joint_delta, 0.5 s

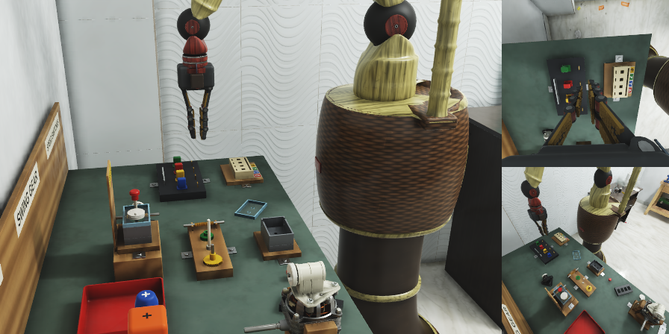R joints 6 15 32 103 1 29 -100, 521 -50 132, 0 0 -100, -100 -5 0, 12. Torso joints 262. Camera 558 1353 605, -12 -92 -38, -99 13 0

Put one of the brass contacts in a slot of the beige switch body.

R511526516490494466490500
